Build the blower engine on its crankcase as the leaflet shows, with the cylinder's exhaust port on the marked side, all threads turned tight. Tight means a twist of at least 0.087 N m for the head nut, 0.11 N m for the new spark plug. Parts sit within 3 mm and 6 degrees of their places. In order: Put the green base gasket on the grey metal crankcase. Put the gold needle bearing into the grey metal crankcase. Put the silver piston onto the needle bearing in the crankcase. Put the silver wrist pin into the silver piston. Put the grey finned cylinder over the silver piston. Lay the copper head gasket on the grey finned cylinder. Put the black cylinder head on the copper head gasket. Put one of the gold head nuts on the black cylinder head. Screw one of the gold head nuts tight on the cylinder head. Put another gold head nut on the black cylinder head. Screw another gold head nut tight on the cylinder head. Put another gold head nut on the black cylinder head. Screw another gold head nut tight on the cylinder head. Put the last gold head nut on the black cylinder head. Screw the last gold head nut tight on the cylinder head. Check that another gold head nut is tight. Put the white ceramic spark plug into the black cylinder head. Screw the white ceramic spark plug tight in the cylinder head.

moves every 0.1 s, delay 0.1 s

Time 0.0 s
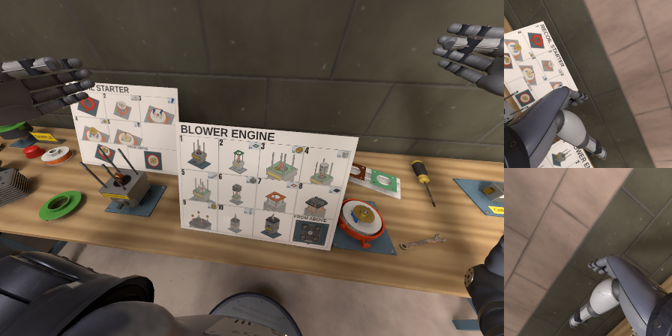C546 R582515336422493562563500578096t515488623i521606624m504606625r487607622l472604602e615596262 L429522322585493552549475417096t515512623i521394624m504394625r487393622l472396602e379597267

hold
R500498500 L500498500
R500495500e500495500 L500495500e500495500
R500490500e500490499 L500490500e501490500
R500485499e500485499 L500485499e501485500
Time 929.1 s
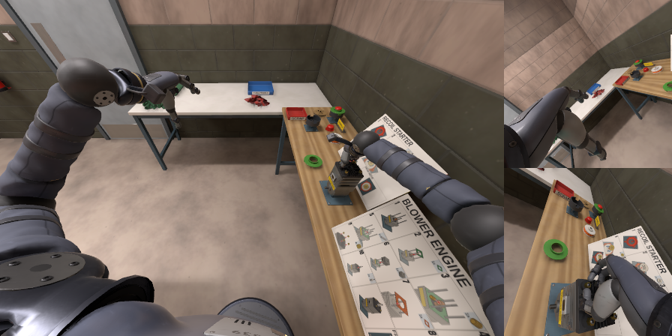C546 R599633383500600500545500589006t517532606i518563608m506543573r490541564l478540557e607576282 L453559365517588544469547417096t515513623i524394624m506394626r490460566l478461560e382579294

R500488500r500500501
R500484495500498500500r500499501l500499501
R500488487500492500500
R500494479499487500500
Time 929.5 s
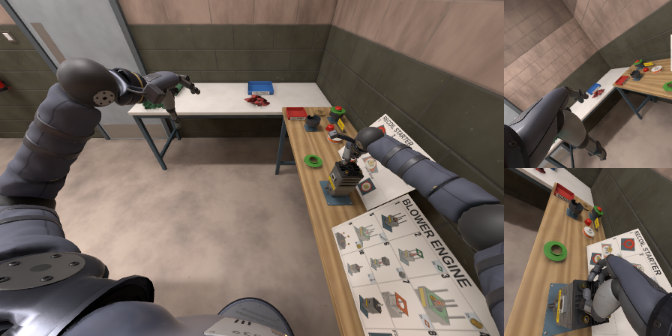C546 R599628381500600500542500591006t517532606i518563608m506543574r490540566l478540559e609574281 L453559365517588544469547417096t515513623i524394624m506394626r490460566l478461560e382579293

R501498473499484500500l501500500e525497475
R501501474500484501500e523498475
R500502479500488501500e517499479
R499505487500492500500
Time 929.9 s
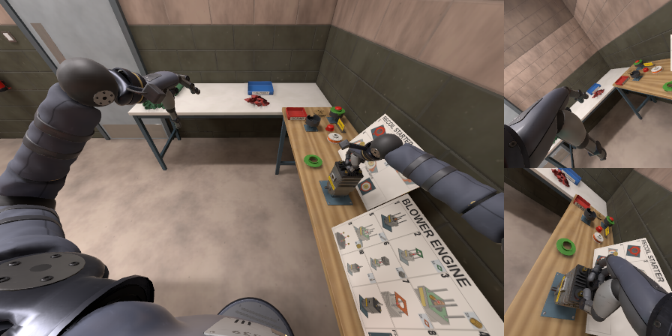C546 R599628371500600500521500598006t517532606i518563608m506543574r490540566l479539560e619573271 L453559365517588544469547417096t515513623i524394624m506394626r490460566l478461560e382579294

R500508495
R500511499
R500511500
R500509500
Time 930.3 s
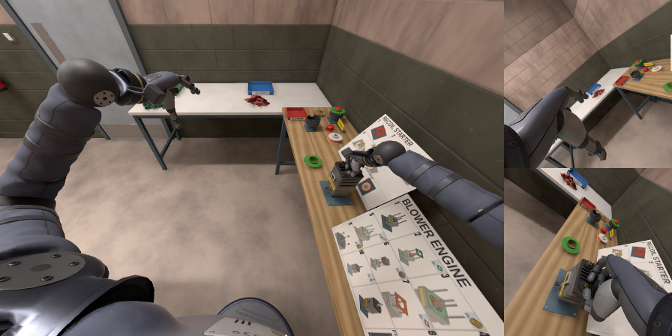C546 R599632368500600500516500599006t517532606i518563608m506543574r490540566l479539560e621575268 L453560365517588544469547417096t515513623i524394624m506394626r490460566l478461560e382579293

hold
hold
hold
hold
Rt500503500i500497500
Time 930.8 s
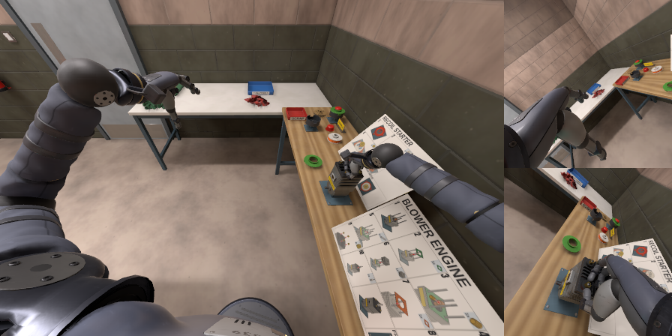C546 R599633368500600500516500599006t517532606i518563608m506543574r490540566l479539560e621576268 L453559365517588544469547417096t515513623i524394624m506394626r490460566l478461560e382579294

Rt500505500i500495500
hold
Ri500495500
Rt500497500i500499500
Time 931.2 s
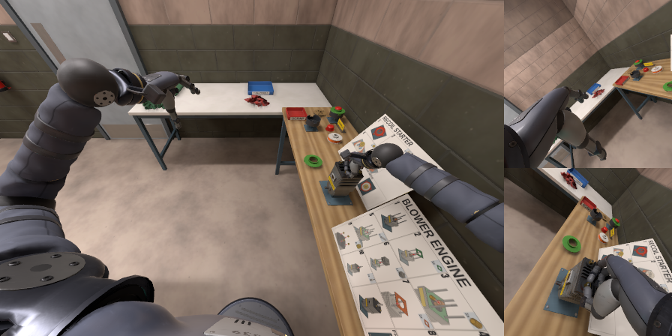C546 R599633368500600500516500599000t517536607i518558609m506543574r490540566l479539560e621576268 L453559365517588544469547417096t515513623i524394624m506394626r490460566l478461560e382579294

Rt501503497i501494497m500500499r500501498l500500499
Rt502510493i503488492m500500497r500500497l500500497
Rt503516490i504484489
Rm500500497r500500497
Rt502516491i501483489m500500497r500500497l501501498
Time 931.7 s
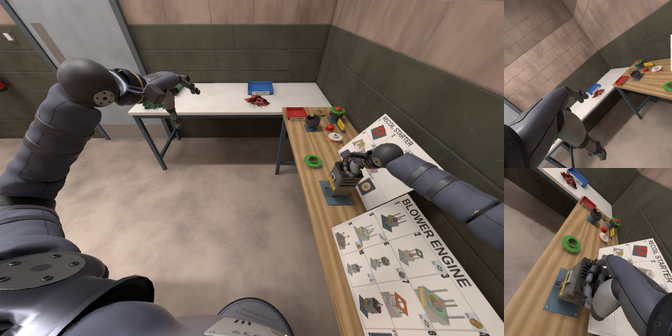C546 R599633368500600500516500599000t518537605i520557608m507543571r490540564l479539557e621576268 L453559365517588544469547417096t515513623i524394624m506394626r490460566l478461560e382579293

Rm500500497r500500497l501501498
Rm500500497r500500497l501501498
Rm500500497r500500497l500500498
R500500499500502500500
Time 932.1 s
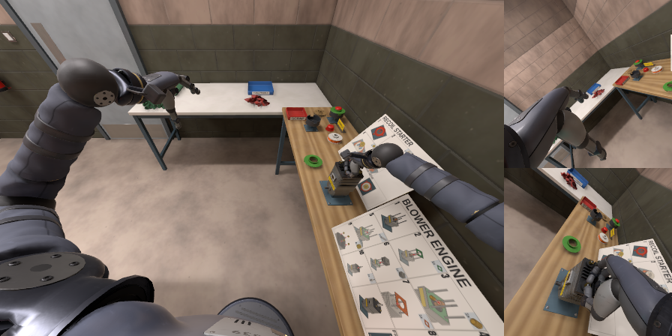C546 R599633368500600500516500599000t517537605i518557608m507543567r490540560l479540555e621576268 L453559365517588544469547417096t515513623i524394624m506394626r490460566l478461560e382579293

R500500499500505500500m500500497r500501497l500500498
R500500499500510500500
R500500499500514500500
R500500499500513500500m500501498r499501499l500501499
